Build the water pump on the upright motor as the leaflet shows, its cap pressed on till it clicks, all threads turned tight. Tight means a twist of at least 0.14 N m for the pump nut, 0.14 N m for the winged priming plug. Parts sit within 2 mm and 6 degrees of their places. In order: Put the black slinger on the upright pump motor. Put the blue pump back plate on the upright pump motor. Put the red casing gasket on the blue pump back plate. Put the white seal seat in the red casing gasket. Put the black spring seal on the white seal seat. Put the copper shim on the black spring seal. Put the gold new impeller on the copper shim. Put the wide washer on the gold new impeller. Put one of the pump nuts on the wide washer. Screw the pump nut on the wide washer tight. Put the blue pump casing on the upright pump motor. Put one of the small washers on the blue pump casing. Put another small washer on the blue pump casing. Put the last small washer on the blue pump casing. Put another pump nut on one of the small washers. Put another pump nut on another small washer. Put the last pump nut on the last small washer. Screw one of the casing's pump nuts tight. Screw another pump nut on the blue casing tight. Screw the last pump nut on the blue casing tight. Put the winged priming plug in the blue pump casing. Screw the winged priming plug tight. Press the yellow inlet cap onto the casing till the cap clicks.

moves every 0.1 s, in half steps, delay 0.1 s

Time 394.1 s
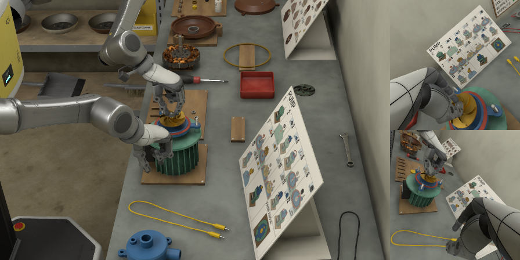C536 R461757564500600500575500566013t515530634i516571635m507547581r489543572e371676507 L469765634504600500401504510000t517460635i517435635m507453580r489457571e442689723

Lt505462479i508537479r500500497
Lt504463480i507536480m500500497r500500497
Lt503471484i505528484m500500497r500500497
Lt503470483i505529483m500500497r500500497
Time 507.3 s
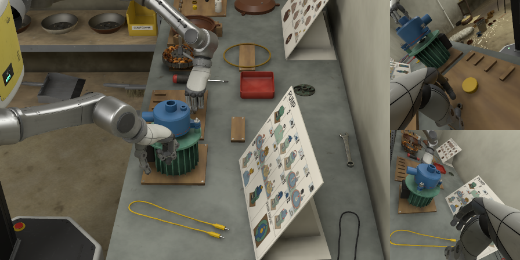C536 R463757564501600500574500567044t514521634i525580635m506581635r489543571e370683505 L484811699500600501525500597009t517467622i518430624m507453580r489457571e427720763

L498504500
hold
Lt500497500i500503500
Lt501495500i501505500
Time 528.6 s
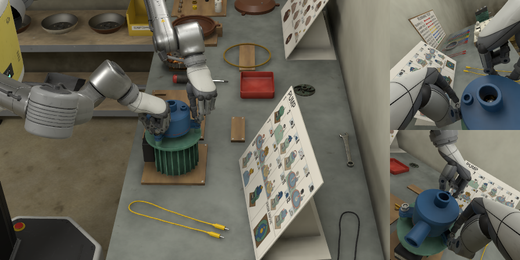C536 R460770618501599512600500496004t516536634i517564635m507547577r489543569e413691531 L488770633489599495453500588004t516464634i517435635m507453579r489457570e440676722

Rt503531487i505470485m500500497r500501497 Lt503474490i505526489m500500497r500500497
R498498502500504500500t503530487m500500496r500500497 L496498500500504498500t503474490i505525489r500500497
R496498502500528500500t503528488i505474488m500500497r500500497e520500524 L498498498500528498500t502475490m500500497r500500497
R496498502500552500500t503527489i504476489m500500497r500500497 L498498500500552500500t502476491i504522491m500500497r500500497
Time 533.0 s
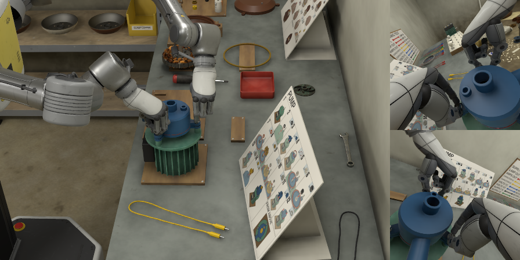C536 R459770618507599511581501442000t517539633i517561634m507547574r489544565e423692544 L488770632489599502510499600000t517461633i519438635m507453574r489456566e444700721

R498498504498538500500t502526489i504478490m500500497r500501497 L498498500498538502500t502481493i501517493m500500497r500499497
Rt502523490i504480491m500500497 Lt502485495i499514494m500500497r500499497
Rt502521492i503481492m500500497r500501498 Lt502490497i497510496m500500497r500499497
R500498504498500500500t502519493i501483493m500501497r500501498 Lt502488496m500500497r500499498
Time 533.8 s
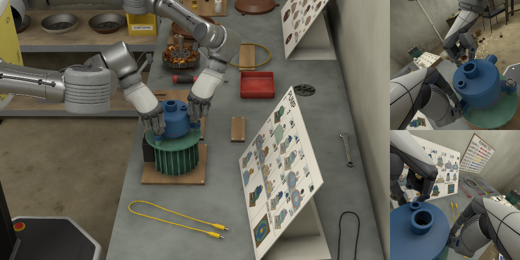C536 R459770619511599506542501409001t517538633i517563634m507548568r489547560e429695556 L488770632490599506557501582002t516463634i518437635m507452568r489454560e444707703

R500498502498480500500t500500499i500501500r500499501e496492492 L496498502502482500500t500501500i500501499r500501501e500492518
R500498500498434500500t500499500 L498498504502434500500t500501500i500500499
R500498500500408500500i500501500 L498496506500406500500t500501500i500499500e502464616
R498498500500398500500t500499500i499504501m500500503r500499502e449488413 L496498508498398500500
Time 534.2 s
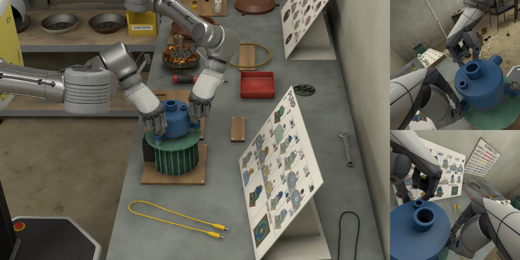C536 R460770619507599509579500439004t516536633i518565634m507547569r489546561e426692549 L488770632488599503513499599004t516464634i517435635m507453570r489455561e444702716

R498498498500406500500t500502500i499500500m500500510r500498509 L496496506498406498500i500501500
R498498496502422498500t500507499i500495499m500500507r500499507 L496496504498422498500e487414534
R500498498504432498500t501511497i502490497m500501500r500500501 L496498502498432498500i500502499
R500498498502446500500t500498501i500502501m499500502r500500503 L496498502496448500500i500502499
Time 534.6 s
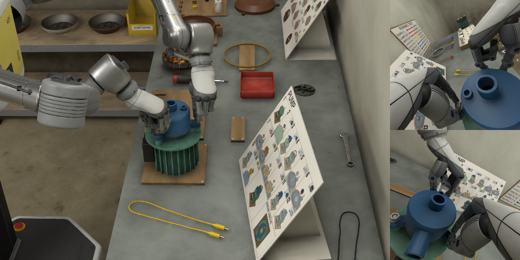C536 R460770619502599511599500485002t516537634i517563634m507547576r489544568e416691534 L488770633489599497463499593004t516465634i517436635m507453570r489455561e441683725

R500498498502472500500t499496501i499504502m500499504e480492476 L494498502496472500500
Rt499495501i498505502m500499504
Rt499498500i499502500m500500502 Lt500501501i499497501m500500509r500501507
Lt500497499i500501500r500501509
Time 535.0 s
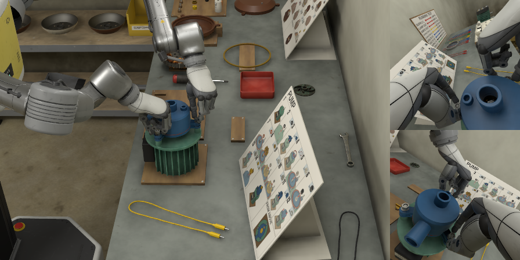C536 R460770618500599512600500497008t516533635i516568636m507546579r489544571e413690531 L488770633489599494452500588004t516465634i517436634m507454572r489456563e440676723

Rt500501500 Lt500501500i499497501m500499508r500501509
Ri500499500 Lt500501500m500500502
L494498500m500500502
L496498500
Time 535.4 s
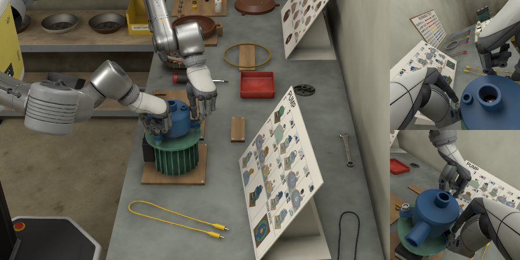C536 R460770618500599513600500497007t516534635i517567636m507547580r489544571e413690531 L488770633489599494452500588006t516466634i517433635m507453580r489457572e440676723

hold
hold
hold
Rt500504500i500497500 L496498502500502500500t500498500i500503500
R496498502500506500500t501507498i501494498 L496498502500508500500t500496499i500504499m499500499
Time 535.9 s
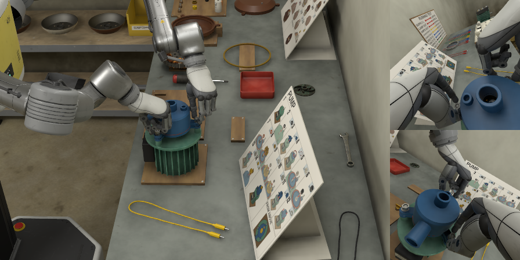C536 R460770618500599513600500497004t516536635i517565636m507547580r489544571e413690531 L488770633489599494453500588005t516465634i517434636m507453580r489457572e440676723

R496498502500528500500t500502500i500498500 L498498500502530498500t501485496i502515495m500500497r500500497
R496498502498552500500t500501500 L498500500502552498500t500499500i500501500m499500500r500500499
R498498504498566500500t500503499i500497499e547508557 L498498502500564500500t501493498i501505499m500499500e516604498
R498498504498580500500t501510497i502490497m500500497r500500497 L498498500498580502500t501483494i502514495m500500498r500500498
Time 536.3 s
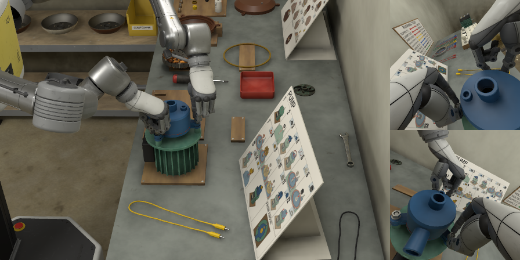C536 R460770618504599512594500466003t516536635i517564636m507547580r489544571e418691538 L488770633489599499482499598002t516463634i517436635m506453580r489457570e442692726

R496498504498594500500t501512496i502489496e557510587 L498498498500594502500t502477491i504523490m500500496r500500497
R496498504498600500500t501512496i501491497m500500496r500500497 L496498498500602502500t502479492i504520491r500500497e508566380
R496498506498598500500t501509497i501493498r500500498 L496498496500598502500t501484495i503516494m500500498r500500498
R496498504496564500500t500503499i500498499m500499500r500500501 L496498498500564502500t501494498i501506498m500500501r500500501
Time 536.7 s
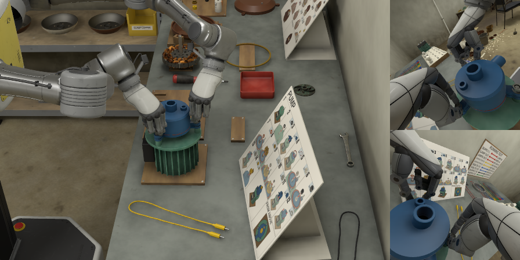C536 R460770618511599508551501414001t516537634i517562635m507547576r489544568e429694554 L488770632490599505549500587000t517461633i519438635m507453576r489456567e444706706

R496498504496520500500t500499500i500501500m500500502 L494498500502520502500t500501500i499499500m500500502
R498496502498466500500 L496498502504466500500i499499500e501490542
R500498500500424500500t500499500e471484442 L498498504502422498500i499499500
R498498500500402500500t500498500i500501500 L496496506500402498500t500500499i499499500
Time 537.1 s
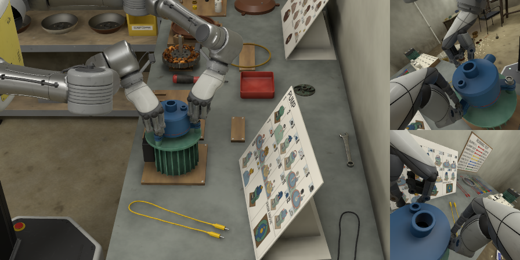C536 R460770619509599508564500423003t516536634i517564635m507547578r489544569e427693552 L488770632489599505534499594003t516464634i517436635m507453578r489456568e444704712

R498496498500398500500i500501500 L496496506498398500500t500499500e492438596
R498498496500410500500 L496498504498410500500
R498498498502424498500e451492435 L496496502498426498500t500498500i500501500
R500498500502434498500i499501500m500500502r500500502 L496498502498434498500t500500501m500500503r500500503e484394484
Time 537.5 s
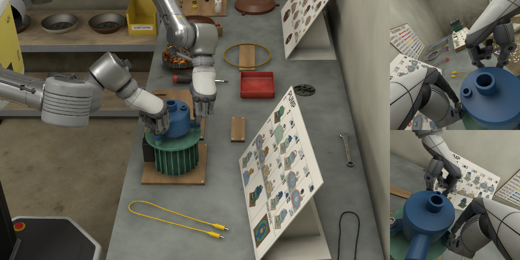C536 R460770619503599511597500477006t516534634i517565635m507547578r489544569e417691536 L488770632488599498471498596004t516464634i517436635m507453578r489456568e442688726

R500498500502456500500t500503500 L496496504496456498500t501489497i502510497m500500501r500500501
Rt500506499i500495499m500500501r500500501 Lt502479492i504520492m500500497r500499498
R498498500502516500500t500499500i500501500m500500501r500500501 L498500500500516498500t502476490i504523490r500500497
R498498502502546500500t500499500i500499500 L498500500500546500500t502480493i503520492r500500497
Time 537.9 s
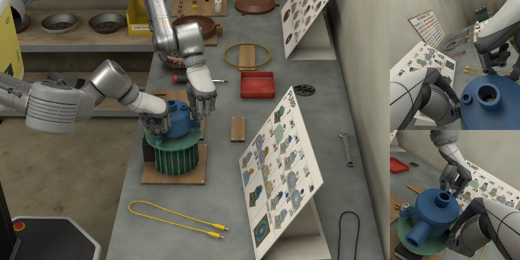C536 R460770618501599512600500492003t516536634i517564635m507547580r489544571e414690532 L488770632490599496457500590000t517462633i520439634m507453576r489456568e440679724

R496500504500562500500t501510497i501492497m500500499r500500499 L498498502500562502500t502480493i501517493m500500497r500500497
R496498504500576500500t502520493i503482493m500500496r500500497e551508569 L496498500500576502500t502481493m500500497e514604474
R494498504500590500500t503529489i505475489 L496498498500590500500t502484495i500515494m500500497r500499497
R496498504498600500500t503527489m500500496r500500497 L496498498498600500500t501486495i500513495m500500497r500499497
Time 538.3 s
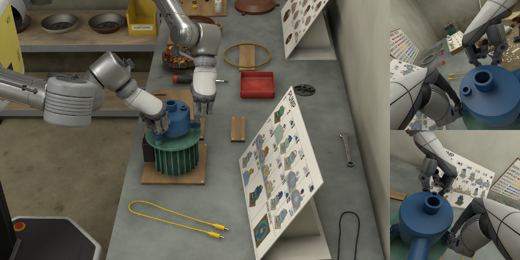C536 R459770618507599511581501442000t517538633i517562634m507547577r489544569e423693544 L488770632489599502509499600000t517462634i519438635m507453573r489456564e444700721

R496498504496602500500t502525490i504478490r500500497e549516591 L498498498500604502500t502489496i501511496e500552352
R496496504496576500500t501512496i502489496m500500499r500500499 L496498498500578502500t501494498i502505498m500500499r500501500
Rt500499500i499500500m500500502r500500502 Lt500501500i501501500m500500502r500501502
R500498502498480500500i497501500 L496498500502480500500i501500500m500500502
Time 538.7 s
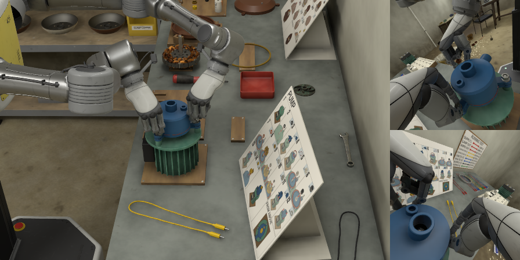C536 R459770619511599506542500409001t517538634i518563635m507547575r489544567e430695557 L488770632490599506558501581001t516463634i518437635m507453571r489456563e444707702

R500498500498434500500t500499500i499501500 L498498504502434500500t500501500i500499500e503478586
R498498500500408500500 L498498506502406500500
R498498500500398500500t500502500i500499500e449486413 L496496506500398500500
R498498498500406500500t500502499i500498499 L496498504498406498500e489430572
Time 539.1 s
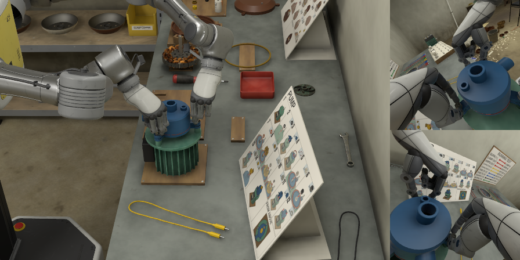C536 R460770619505599510589500454004t516536634i517565635m507547577r489544569e423692544 L488771632488599501495498600004t516465634i518435635m507453573r489456564e444699722

R498496498502422498500 L496496504496422498500
R500498498502432498500i500497499 L498496502498432498500e484396496
R500498498502446500500t501509498i501494498m500500502r500500501 L496498502498448500500t501492498i500506498m500500506r500500506
Rt502521493i503482493m500500499r500500499 L494496502t502482494i502516494m500500503r500500503
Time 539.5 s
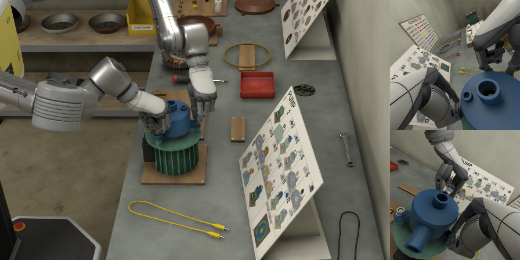C536 R460770618500599511600500496001t516538633i517563634m507547578r489544569e414691532 L488770632489599495453499589002t516463634i518437634m507453576r489456567e440679724

R498498500502508500500t504533486i506471486m500500497r500500497 L496498502498508498500t503472489i504525489m500500499r500499499
R498498502502538500500t503533484i506469484e522506528 L500498502500538498500t502474489r500500497
R498498504502558500500t503531486i505472486m500500497r500500497 L500498502500558500500t502475490i504522490m500500497r500500497
R496498504500570500500t503527488i505476489m500500497r500500497 L498498502500570500500t502477491i504520491m500500497r500499497
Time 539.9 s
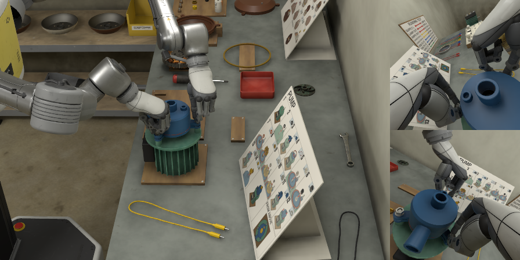C536 R460770618504599512594500467000t517539633i518562634m507547574r489544566e417692536 L488770632489599498481500598000t517462633i517439634m507453573r489456565e442690726

R496498504498586500500t502525490i503478491m500500497e555510577 L498498500500586500500t501479492i503519492m500500497r500499497e515592448
R496498504498598500500t502522491i503481492m500500497r500501497 L498498498500598502500t501481493i502517493m500500497r500499497
R496498504498602500500t502519493i502483493m500500497r500501497e552514593 L498498498500604502500t501484494i502515494m500500497r500499498e504552360
R498498506498586500500t501512496i499489495m500500499r500500499 L496498498500588502500t501490497i502509497m500500499
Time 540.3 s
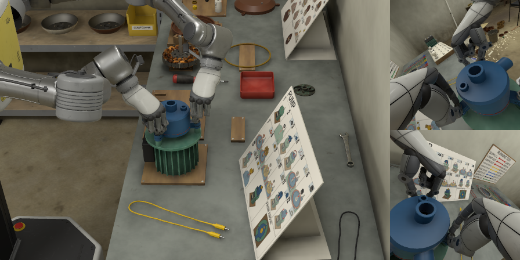C536 R459770618511599508552501415000t517538634i519562634m507547570r489545562e427695552 L488770632490599505548500588000t517461633i518438635m507452569r489454561e444705710

R498498504496546500500t500502499i501498499m500500501r500499501 L496496498500546502500t500499499i500502499m500500501r500500501
R498498502498498500500t500500499i501500500m500500502r500499502 L496498500502498500500t500501500i499500500m500500502
R500498502498446500500t500499500i501500500 L498498502502448500500
R500498500498412500500i501500500e465484435 L498496504502414500500t500500499i500499500e502470612
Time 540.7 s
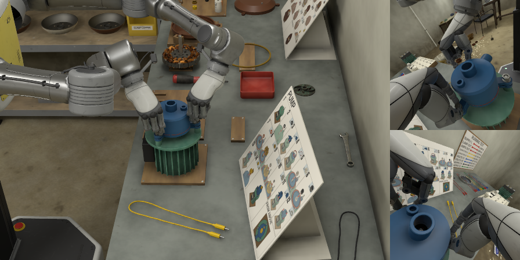C536 R460770619510599508563500422003t516536633i520563635m507547572r489544564e428695553 L488771632489599505536500593003t516464634i517436635m507453571r489454562e444706708

R500498500500400500500i500501500 L498496506500398500500t500501500
R498498498500404500500 L496496506498402498500t500499500i500501499e489430586
R498498496502416500500i499500500 L494496504498418498500
R498498498502428500500i500499500e451492437 L496498502498430498500e486402506
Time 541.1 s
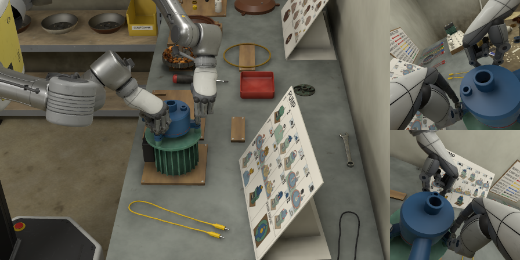C536 R460770619503599511595500470004t516536634i520564635m507547572r489544564e418692537 L488770633488599499478499598004t516464634i517436634m507452571r489454562e442691726

R500498498502440500500 L496498502498440498500
R500498500502464498500 L496496504498464498500
Rt500501499i500498499 L496496502498488500500
R498498504502498500500
